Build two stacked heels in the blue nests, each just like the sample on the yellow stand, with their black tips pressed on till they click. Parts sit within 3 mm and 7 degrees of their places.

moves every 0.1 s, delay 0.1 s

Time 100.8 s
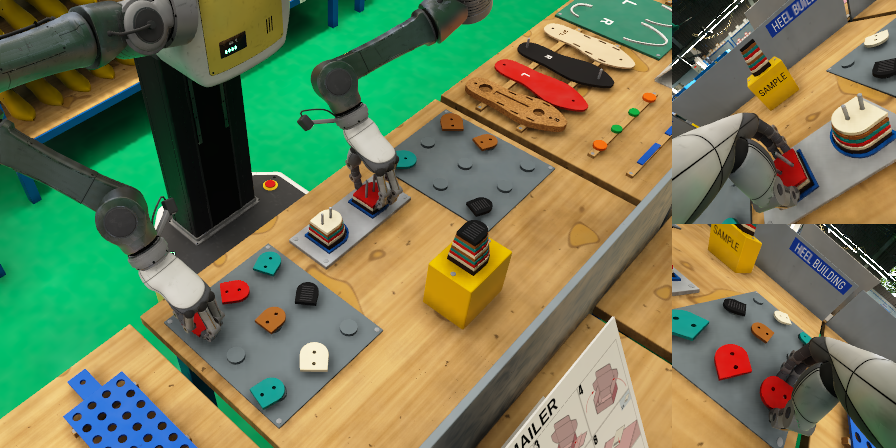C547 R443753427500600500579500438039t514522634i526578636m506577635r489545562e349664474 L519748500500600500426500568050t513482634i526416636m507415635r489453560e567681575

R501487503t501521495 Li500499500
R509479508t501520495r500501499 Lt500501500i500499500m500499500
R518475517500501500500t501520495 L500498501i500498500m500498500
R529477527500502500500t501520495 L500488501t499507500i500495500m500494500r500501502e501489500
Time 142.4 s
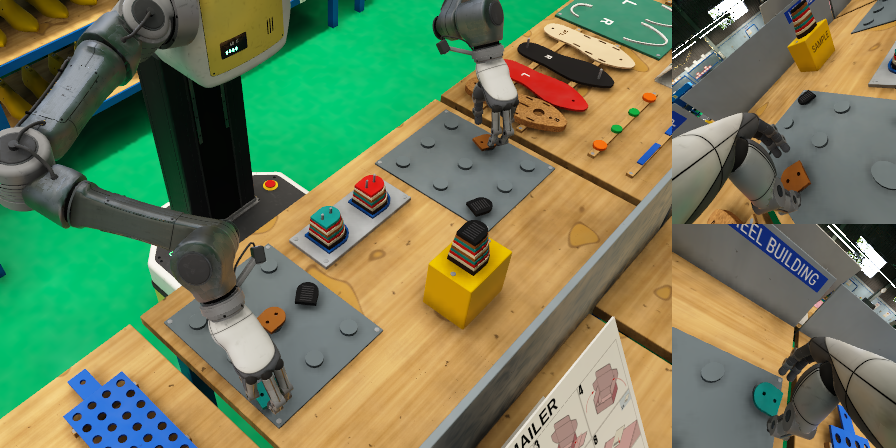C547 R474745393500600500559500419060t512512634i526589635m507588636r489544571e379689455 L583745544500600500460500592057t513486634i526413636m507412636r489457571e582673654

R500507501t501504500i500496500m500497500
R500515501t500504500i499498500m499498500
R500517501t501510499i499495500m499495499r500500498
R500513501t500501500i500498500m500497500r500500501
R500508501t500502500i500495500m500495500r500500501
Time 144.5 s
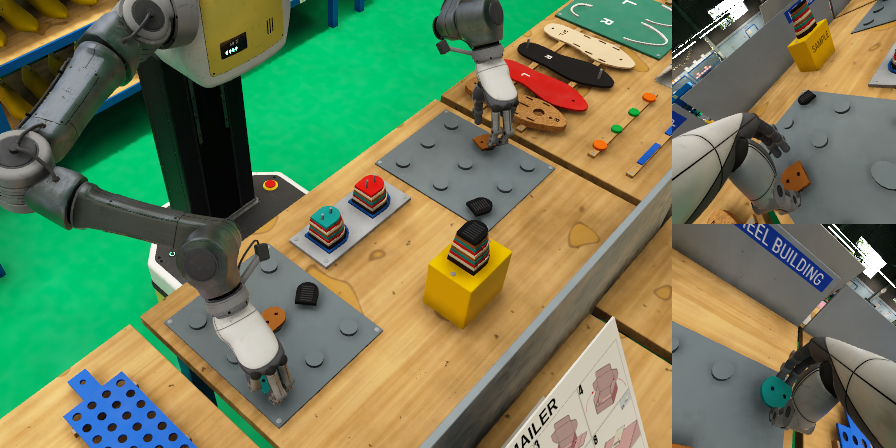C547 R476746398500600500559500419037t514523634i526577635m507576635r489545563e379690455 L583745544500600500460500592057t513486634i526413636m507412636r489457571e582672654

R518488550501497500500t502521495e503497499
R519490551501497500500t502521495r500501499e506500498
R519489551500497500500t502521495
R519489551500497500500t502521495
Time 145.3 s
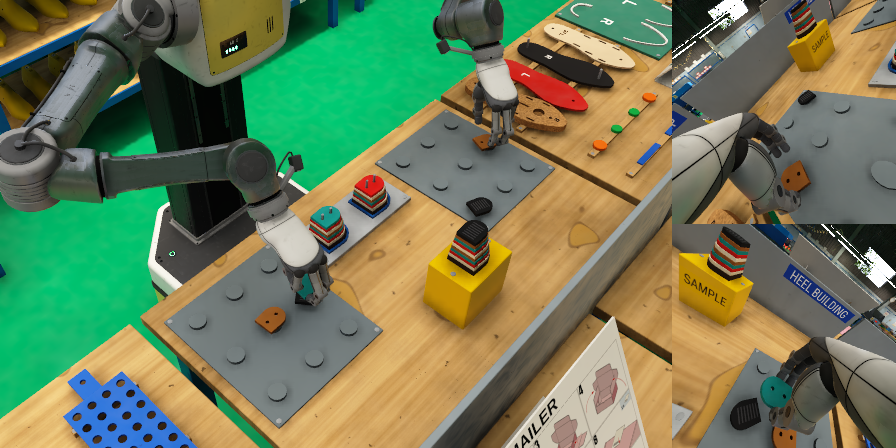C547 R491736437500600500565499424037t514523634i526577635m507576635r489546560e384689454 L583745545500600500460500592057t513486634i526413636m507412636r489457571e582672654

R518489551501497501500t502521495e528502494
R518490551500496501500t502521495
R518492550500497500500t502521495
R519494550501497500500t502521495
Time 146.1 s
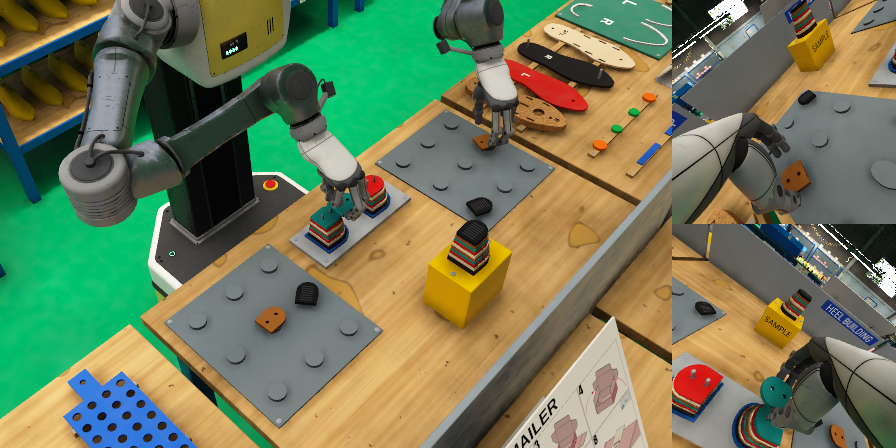C547 R506730479500600500571500429037t514523634i526577635m507576635r489546560e412695451 L583745545500600500460500592057t513486634i526413636m507412636r489457571e582673654

R509499527t502521495
R505499517501499500500t502521495
R501500508t502521495
Rt502521495
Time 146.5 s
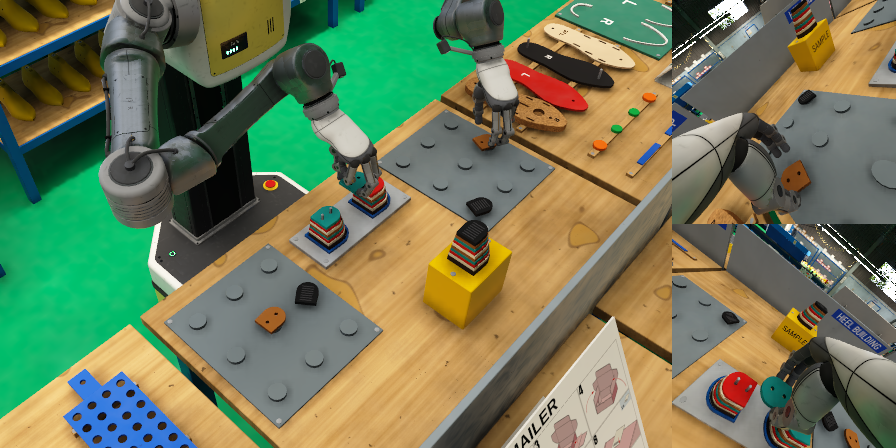C547 R511730491500600500573500431037t514523634i526577635m507576635r489546560e423697453 L583745545500600500460500592057t513486634i526413636m507412636r489457571e582673654

Rt502521495
Rt502521495
Rt502521495
Rt502521495
Rt501521495
R498499499t501521495
Rt501521495
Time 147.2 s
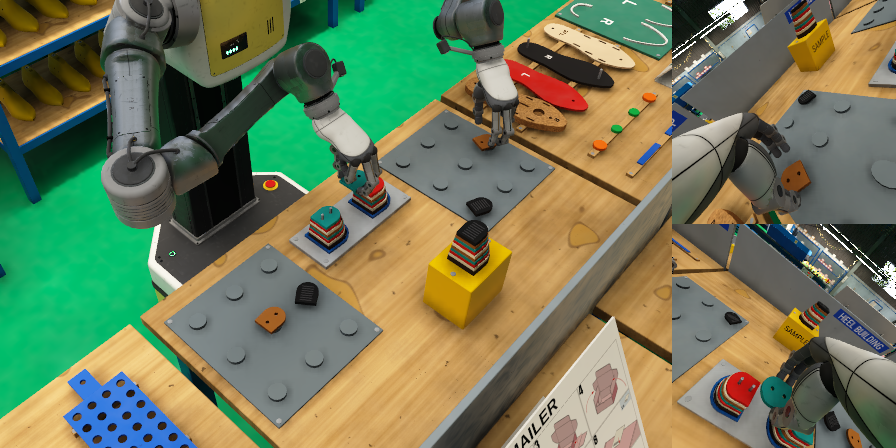C547 R511730491500600500573500431037t514523634i526577635m507576635r489546560e424697453 L583745545500600500460500592057t513486634i526413636m507412636r489457571e582673654

Rt501521495
Rt501521495
Rt501521495
R504500505t501521495
R512501513t501521495e523500506
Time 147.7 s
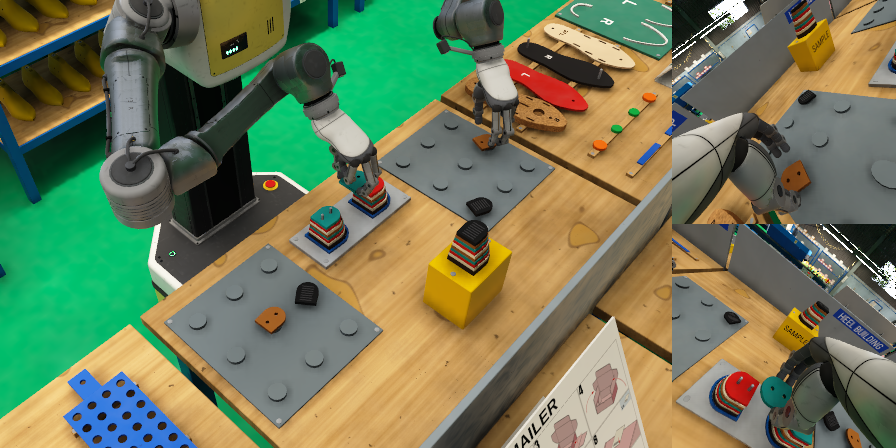C547 R511730491500600500573500431037t514523634i526577635m507576635r489546560e423697453 L583745545500600500460500592057t513486634i526413636m507412636r489457571e582673654

R517502519t501521495 L499503500t501497500i500503500m499504500
R517504519t501521495 L499511501t500496500i499502500m499502500
R512507514t501521495 L499516501t501490499i499505500m500505499r500499498
R506506508t501521495 L499515501t500499500i500501500m500501500r500500501
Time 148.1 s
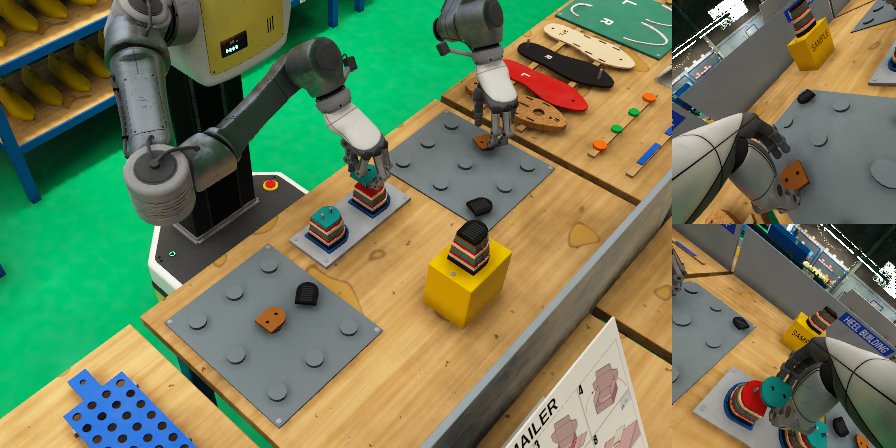C547 R517732497500600500573500431037t514523634i526577635m507576635r489546560e433698455 L583747545500600500460500592053t513484634i526415636m507414636r489457571e582674654

R502505503t501521495 L499510500t500498500i500503500m500504500r500500501
R499505501t501521495 L498506500t500497500i500505500m500505500
R499504500t501521495 Lm500505500
R498503500t501521495 Lt501496500i500505500m500505500
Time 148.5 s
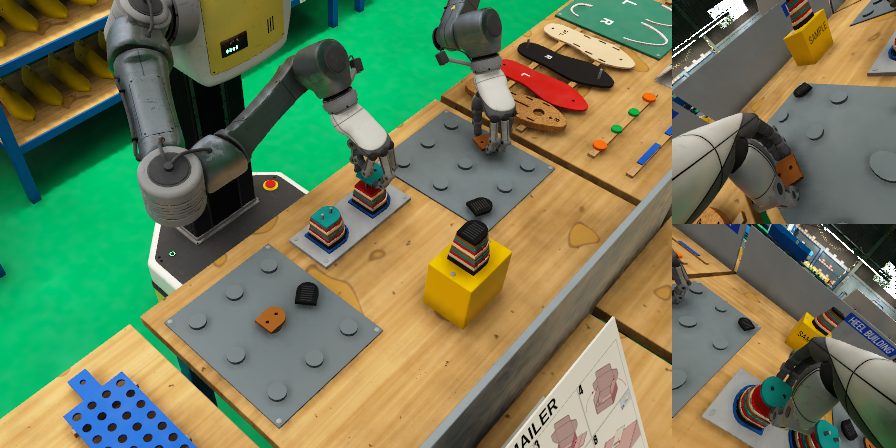C547 R519734499500600500573500431037t514523634i526577635m507576635r489546560e436700456 L583752545500600500460500592044t514479634i525419636m507419635r489457571e583677653

R499502500t501522495 Lt501497500i500505500m500505500
R499503500t501522495m500491497 Lt500501500i500502500m500501500
Rt501522495 Lt500493499i500503499m500503499r500500499
Rt501521495 L499500500t501484497i499506499m500506498r500500497
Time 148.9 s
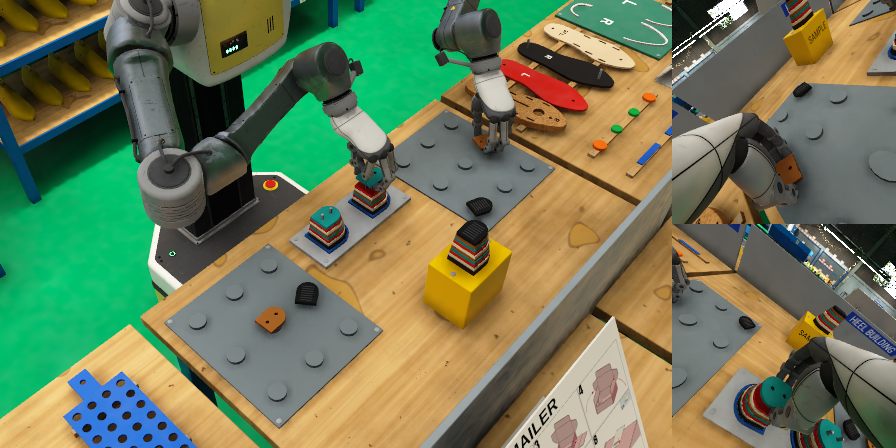C547 R519736499500600500573500431037t514523634i526577635m507576635r489546560e436701456 L583752545500600500460500592039t514478634i525424636m507423636r489457571e583677653

Rt501521495 Lt502478495i499509498m500509497r500500497
Rt501522495 Lt502480495r500500497
Rt501522495 Lt502480495i499511497m499511496r500500497
R498503500t501522495 Lt501480495r500500497
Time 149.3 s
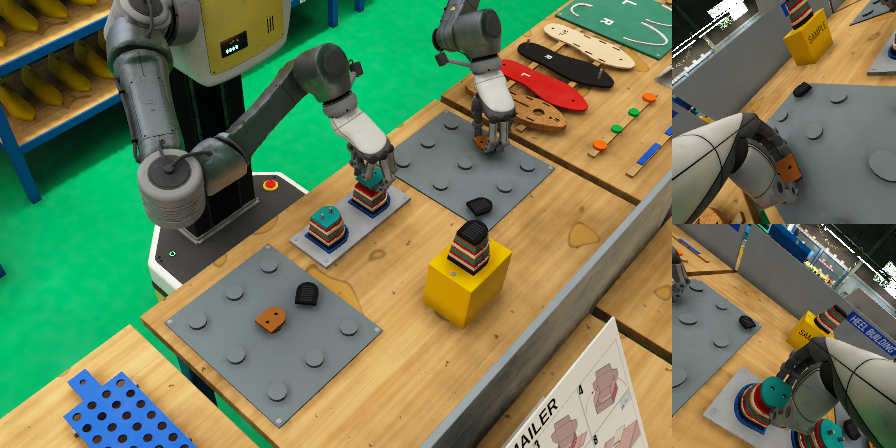C547 R519736499500600500573500431037t514523634i526577635m507576635r489546560e435702456 L583753545500600500460500592036t514476634i525424636m507423635r489457568e583677653

R498508500t501522495 Lt501480496m499511497r500499497
R499510500t501511498i499495499m500495499 Lt502480495i499510498m500510497r500499497
R499507500t500499500i500499500m500499500 Lt502479495r500499497
R499503501i500501500m500501500 Lt502479495r500499497
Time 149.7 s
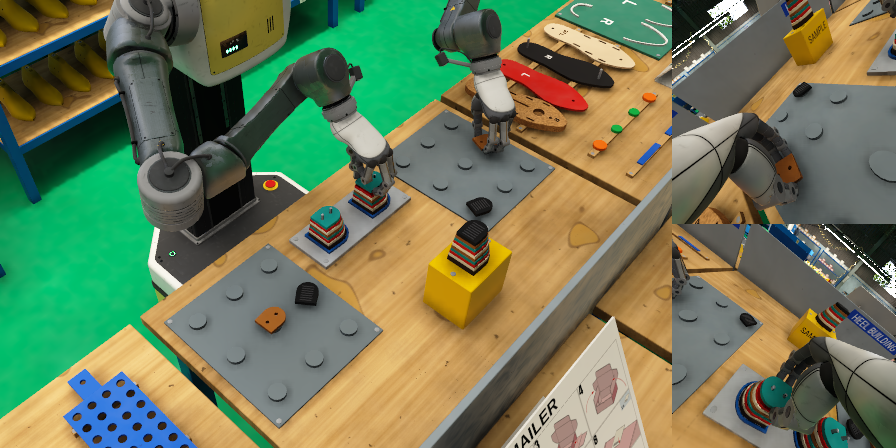C547 R519739499500600500573500431038t514523634i526577635m507576635r489546560e435704457 L583753545500600500460500592036t514476634i525425635m506424635r489456564e583677653

Lt502479495
Rt500501500i500501500m500501500 Lt502479495r500499499
R499500500t500499500i500501500m500501500 Lt502479495r500499499
R498494499t500497500i500503500m500504500 L499496500t502479495
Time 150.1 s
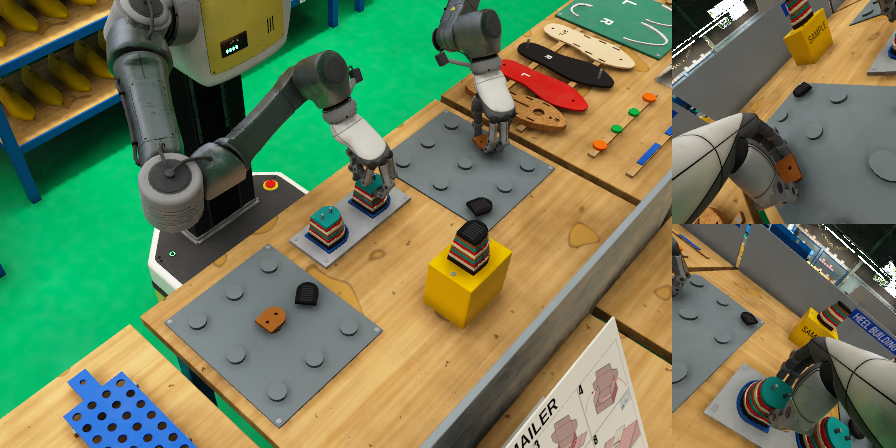C547 R519740499500600500573500431042t514520634i526579635m507578636r489546560e435704457 L583753545500600500460500592036t514476634i526425635m507424635r489454561e583677653

R498483498t499494500i500507500m500507500r500499504 L499490500t501479495
R492476490t499494500i500508500m500508500r500499506 L494483497t502479495
R483479475r500499506e471480489 L484477491500499499500t502479495
R474486463500499500500r500499506 L473476483500497499500t501479495
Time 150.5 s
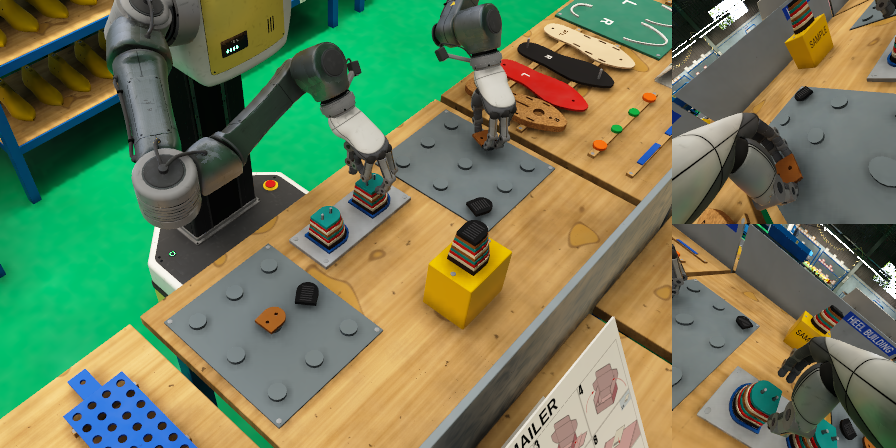C547 R517733496500600500573500432055t513515634i526586635m507586636r489545565e434701456 L582748544500600500460500592036t514476634i526425635m507424635r489454560e583675653

R470493456r500499505 L463480476500494500500t501479495e505498467
R470498455500499500500 L458484472500492500500t501479495e506501458
R471500455 L457487472500491500500t501479495e504503451
R471500455499499500500 L457488472500491500500t501479495e503504449
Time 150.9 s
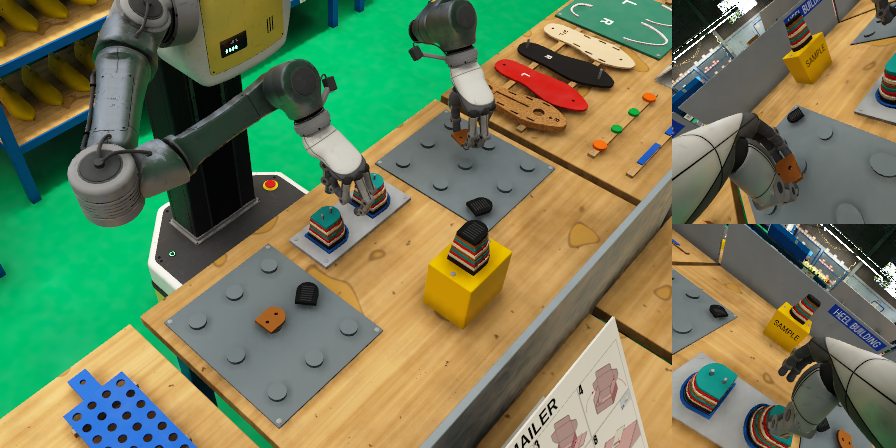C547 R506731478500600500574500433058t512514634i526588635m507587636r489544571e412695451 L567741534500600500452500588036t514476634i526425635m507424635r489454560e584674642

R470502456 L457488473500491500500t501479495e498503444
R470504456500499500500 L456487472500491500500t501479495e495500441
R470508456 L456488472500491500500t501479495e491499439
R471510457 L457488472500491500500t501479495e487498439
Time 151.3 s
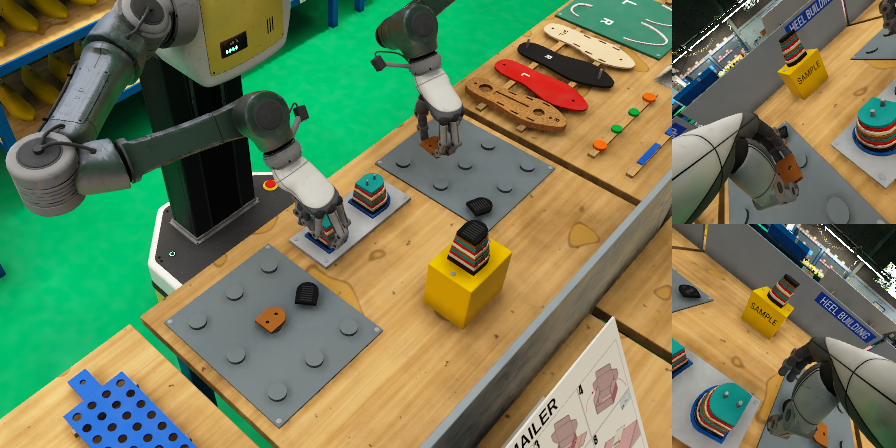C547 R494732460500600500575500434058t512513634i526588635m507587636r489544571e390689453 L549736522500600500440500580036t514476634i526425635m507424635r489454560e584675620

R472513458499499500500 L458488473500491500500t501479495e483495441
R473513458 L460489475500491500500t501479495
R472512458 L464490478500491500500t501479495
R474512461500499499500 L472493483500493499500t501479495
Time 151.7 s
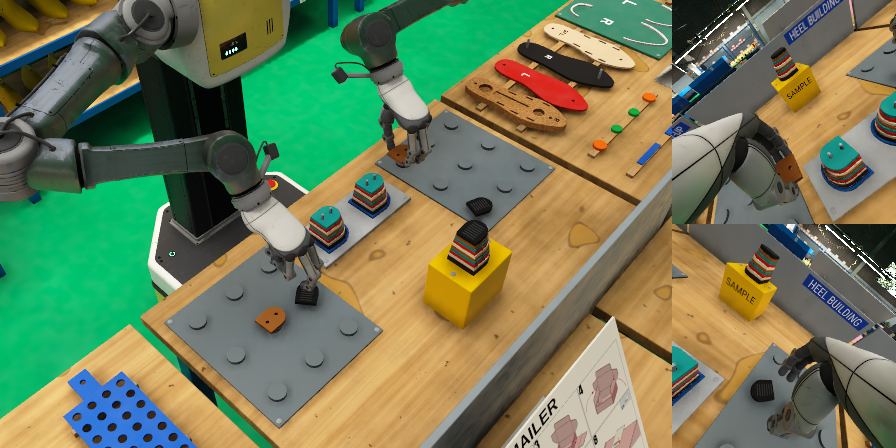C547 R482738441500600500576500435058t512513634i526588635m507587636r489544571e375685457 L532732511500600500430500572036t514476634i526425635m507424635r489454560e578673596

R478513467 L481496489t501479495
R484512476 L490498495t501479495
R491511488499500500500e496501501 L497499499t501479495
R497507496 Lt501479495
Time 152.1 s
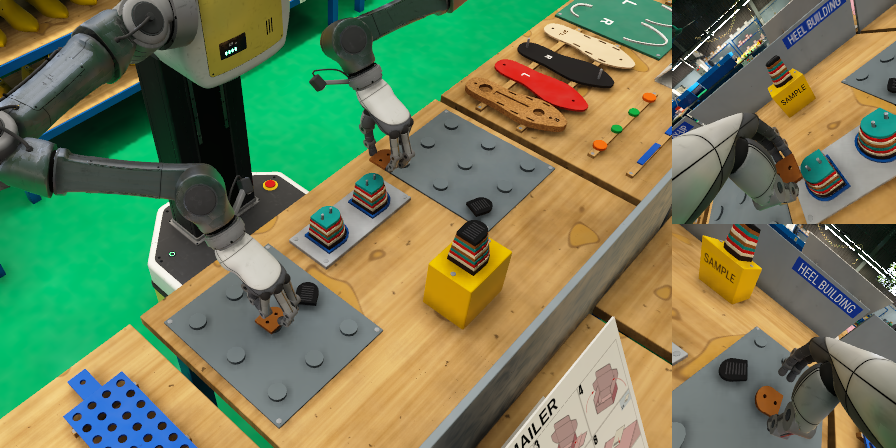C547 R474744429500600501577500436058t512513634i526588635m507587636r489544571e367683460 L525730506501600500427501568036t514476634i526425635m507424635r489454560e572672585

R499503500 Lt501479495
Lt501479495
Lt501479495
Lt501479495
Lt501479495
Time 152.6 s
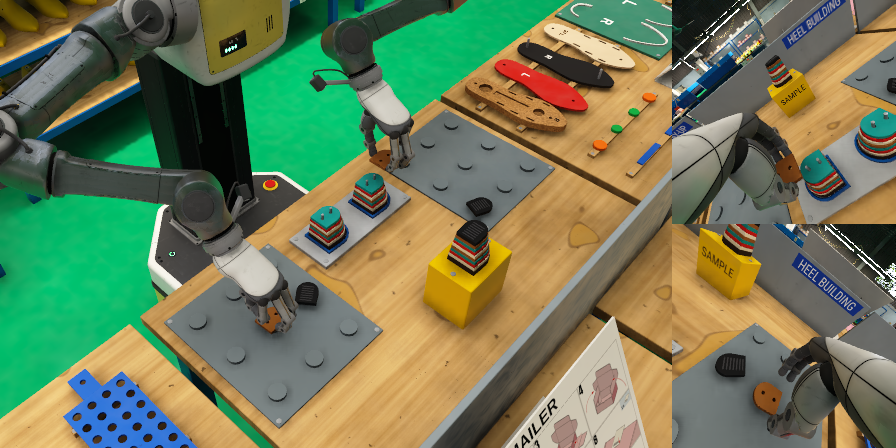C547 R473745428500600500576500436058t512513634i526588635m507587636r489544571e366683460 L525730506501600500427500569036t514476634i526425635m507424635r489454560e572672584

L500499502t501479495
R501498503 L501499503t501479495
Lt501479495
L501499502t501479495
Lt501479495
Lt501479495
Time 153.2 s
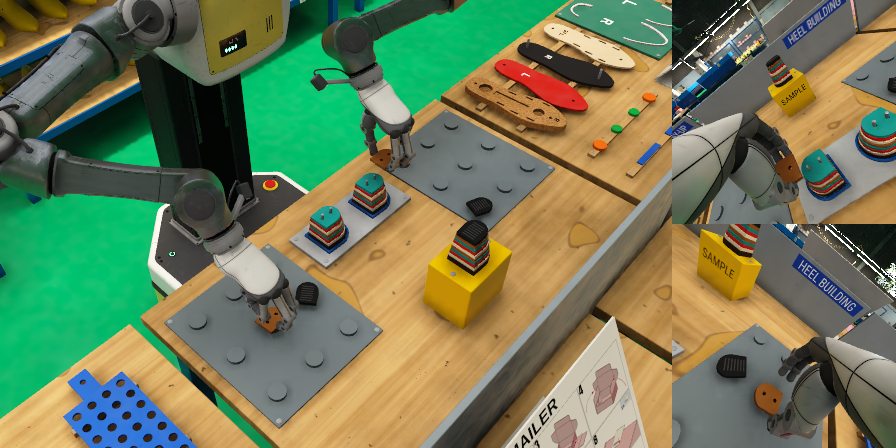C547 R474745428500600500577500436058t512513634i526588635m507587636r489544571e366683460 L526730506501600500427500569036t514476634i526425635m507424635r489454560e572672585

L499499501t501479495
L493499494t501479495
Rt500502500i500498500m500498500 L486500486t501479495
R500506501500499500500t500501500i500499500m500499500 L483503483500501501500t501479495
R500514501t500506499i499497500m500497499r500500499 L485505486t501479495
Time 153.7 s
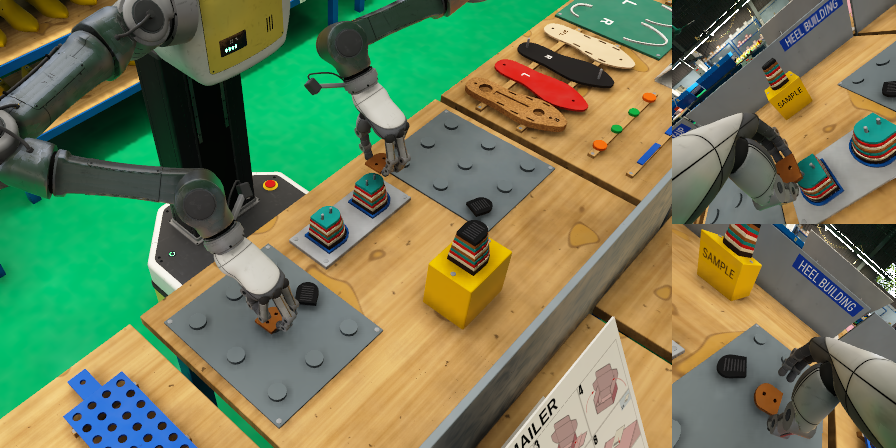C547 R474745428500600500577500436056t513514634i526587635m507586636r489544571e366683460 L522731502501600500427500569036t514476634i526425635m507424635r489454560e570672581

R501516502t500501500i500499500m500499500r500499500 L491506492t501479495
R500513502t500503500i500497500m500497500 L496506497t501479495m499509498
R500508501t501504500i500495500m500495500r500500501 L499506500t501479495
R500504501i500495500m500495500 L500504501t501479495
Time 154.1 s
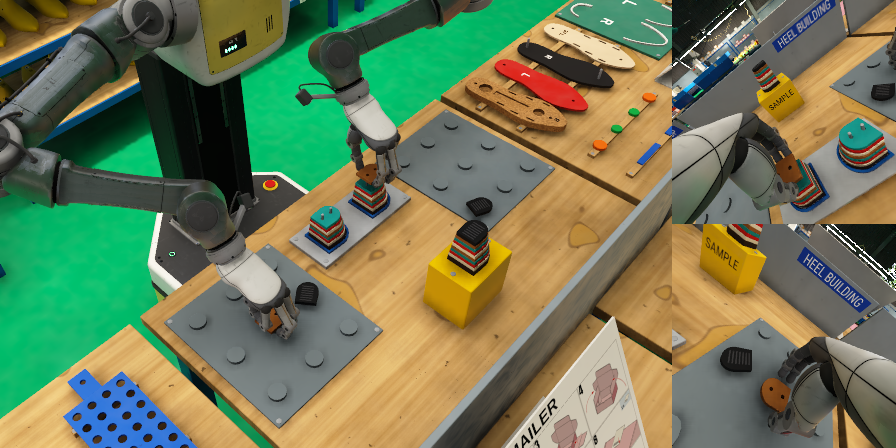C547 R474752428500600500577500436050t513518634i526584635m507584635r489543571e367686460 L519733499500600500428500569036t514476634i526424635m507423636r489454560e567674576

R500501501t501504500i500495500m500495500 L500503501t501479495m500510497
Rt501504500i500495500m500495500 L500503501t501479495
Ri500495500m500495500 L500503502t501479495
Rt500499500i500498500m500495500 L500502502t501479495
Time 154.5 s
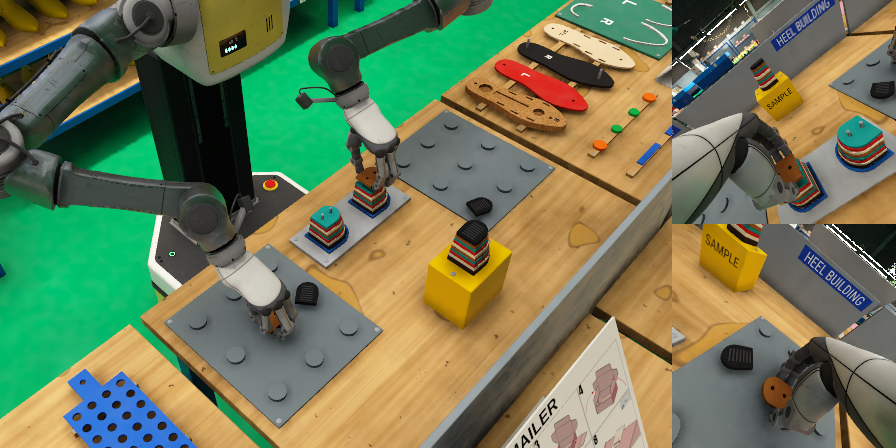C547 R474753428500600500577500436039t514522634i526578636m507577635r489543572e367687460 L519735499500600500428500569036t514476634i526424635m507423636r489454560e567676576

Rt500505499i500498499m500498499r500500499 Lt501479495
Rt501514497i499495498m499496498r500500497 L500500501t501479495
Rt502521495i499491498m499493497r500500497 Lt501479495
Rt501520495i499490498r500500497 Lt501479495
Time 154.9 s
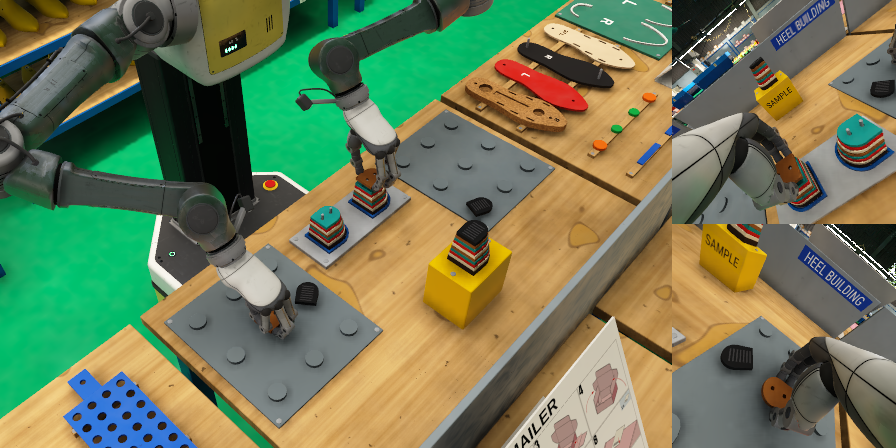C547 R474753428500600500577500436037t514523634i525577635m507576635r489544570e367687460 L519736499500600500428500569036t514476634i526424635m507423636r489454560e567677576

Rt501519496m500491497r500500497 Lt501479495
Rt501519496i499489498r500500497 L500501502t501479495
Rt501519496r500500497 L500503502t501483496i499508498m500508497
Rt501519496r500501497 L500504501t500494499i500503499m500503499
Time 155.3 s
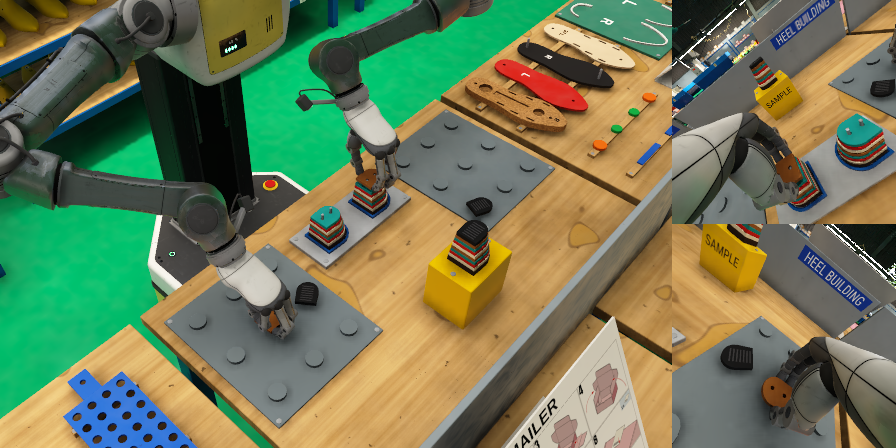C547 R474753428500600500577500436036t514524634i526576635m507576635r489544566e367687460 L519736499500600500428500569036t514476634i526424635m507423636r489454560e567677576

Rt501519496r500501497 L500503501t500501500i500499500m500499500
Rt501519496r500501497
Rt501519496 L500500502i500499500m500499500
R500494502t501519496r500501498 Lt500501500i500499500m500499500
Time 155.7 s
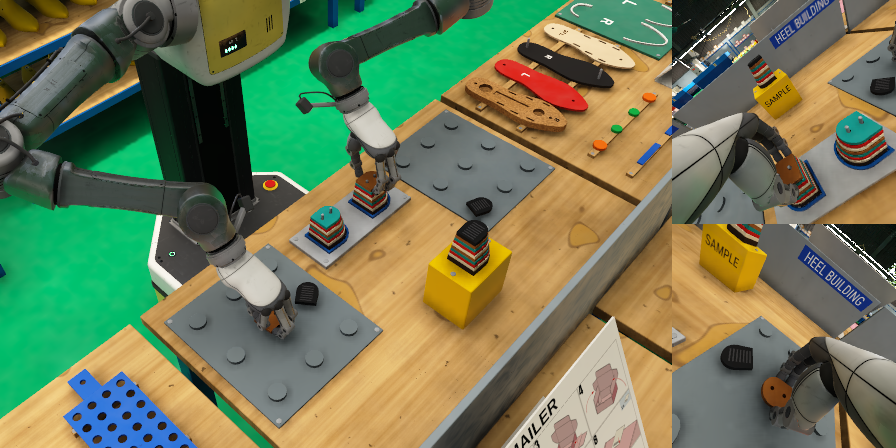C547 R474753428500600500577500436036t514524634i526576635m507576635r489545562e367687460 L519738499500600500428500569039t514478634i526423635m507422636r489454560e567678576

R500487503500501500500t501519496 L500498501i500499500m500499500
R503479510t501519496r499502499 L502489501t499505500i500495500m500495500r500501501e500490501
R507474520t501519496e504490497 L507480501500501500500t499507500i500492500m500492500r500502505
R512474531500501500500t501519496 L522480501500504500500i500493500r500503507
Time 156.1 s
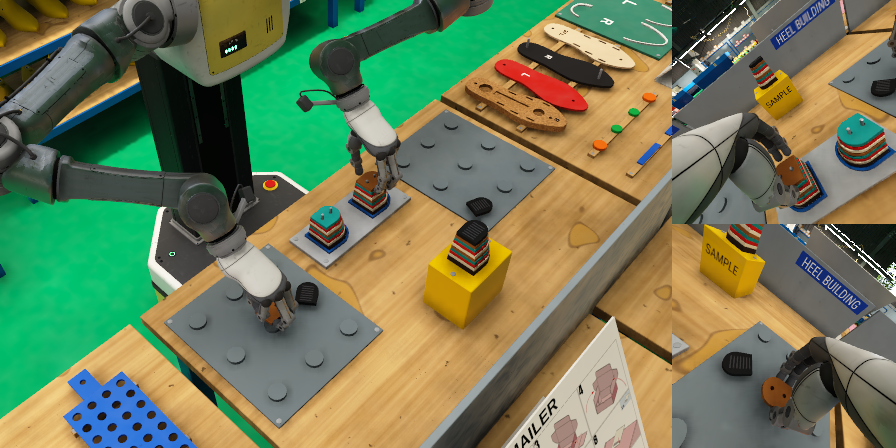C547 R475747431500600500577500436036t514524634i526576635m507575635r489547560e367685460 L519735499500600500428500569046t513481634i526419636m507418636r489455561e567677576

R515477538500502501500t501519496 L538487500500507500500r500502507
R517482543t501519496 L552499499499508500500r500500505
R517483542500502500500t501519496 L556506498499508500500r500500504
R516484542t501519496 L556511499499508500500
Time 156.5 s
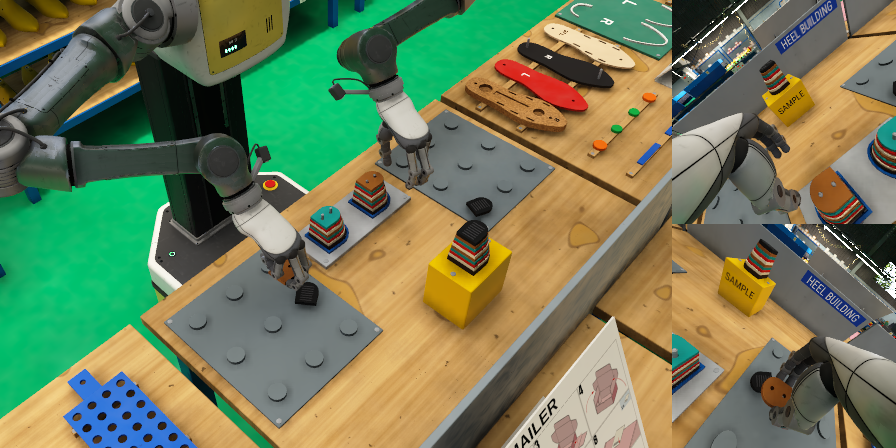C547 R481738446500600500575500434036t514524634i526576635m507575635r488547560e371684458 L536732498500600500435500576056t513486634i526414635m507413636r489457569e573673586

R515484542500502500500t501519496 L555513499499509500500t500499500r500500501e514508532
R515484540t501519496 L555515499500509500500
R514486536501501501500t501520496e531503491 L554515499500509500500
R510490527501501500500t501520496 L548515499499508500500
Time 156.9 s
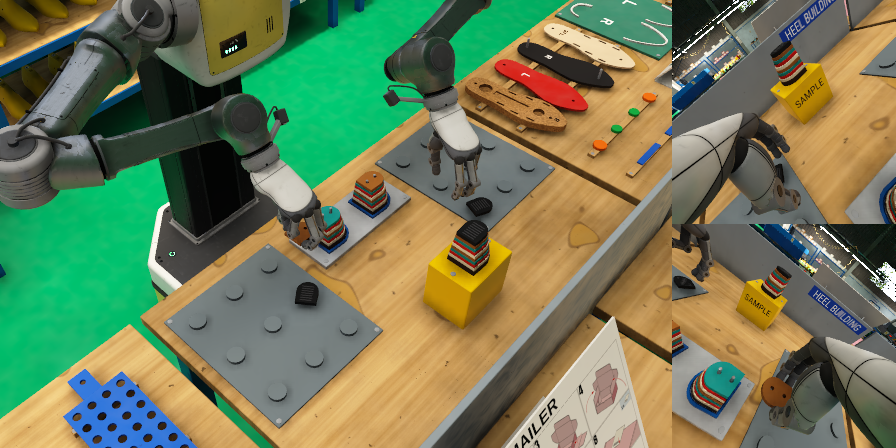C547 R487732462500600499573499432036t514524634i526576635m507575635r488547560e381687455 L559738497500600501445499583055t513485634i526414635m507413636r489457571e579676599

R506494518t501519495 L539515500499508499500e504508512
R503496509500500500500t501519495 L524512500499508499500
Rt501519495 L511510501499508500500
Rt500519496 L503507501499505500500
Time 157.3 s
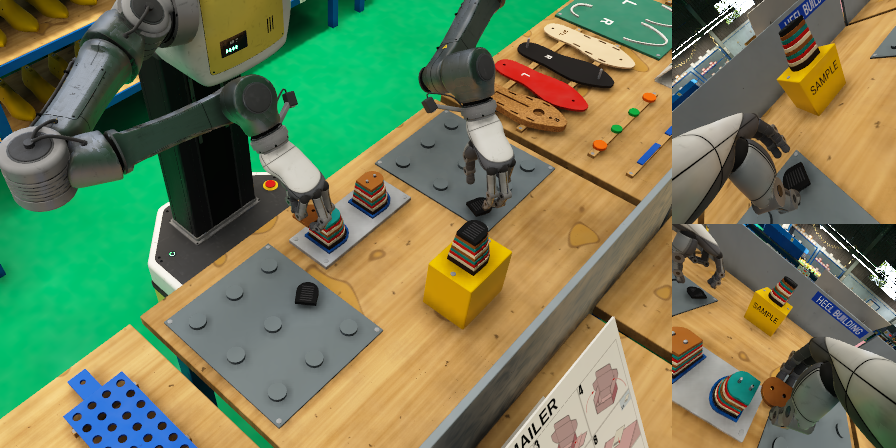C547 R490730469500600500573500431036t514524634i526576635m507575635r488547560e387687453 L573744496500600500455500589055t513485634i526414635m507413636r489457571e581679605

Rt500519496
Rt500519496
Rt500520495m500492498
Rt500520495
Rt500520495
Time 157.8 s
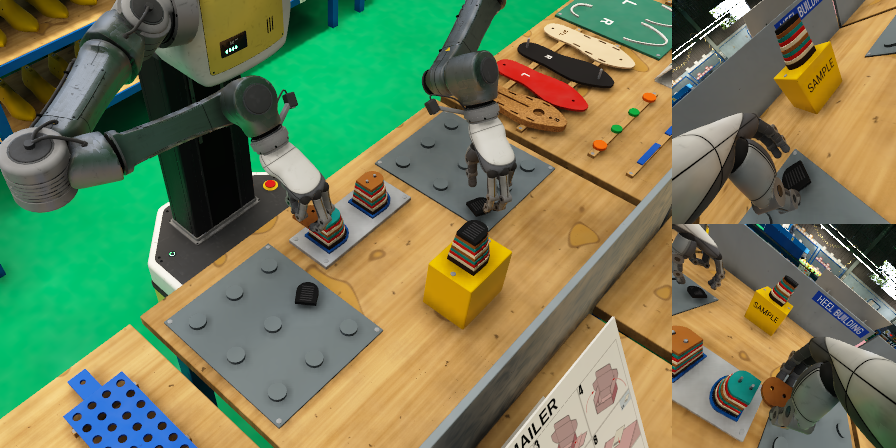C547 R490730468500600500573500431036t514524634i526576635m507575635r488547560e387687453 L573745496500600500458500591055t513485634i526414635m507413636r489457571e582680607

R499499501t500519495 L499500501
Rt500519495 L499500501500501500500
Rt500519495m499491497
Rt500519495 L500499501500500500500
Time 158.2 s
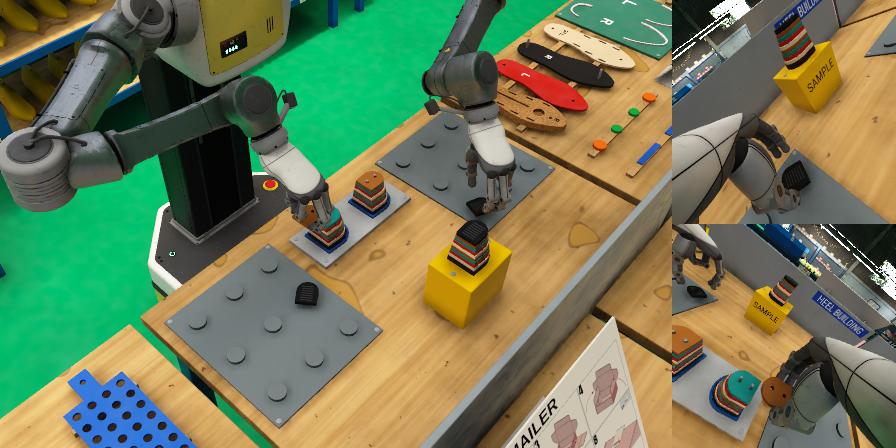C547 R489730468500600500573500431036t514524634i526576635m507576635r488547560e387687453 L573745496500600500458500591055t513485634i526414635m507413636r489457571e582680606

Rt500519495
Rt500519495
R504500505t500519496 L499499501
R512500513t500519496
R517501519500501500500t500519496 L500503501t501497500i500503500m500504500
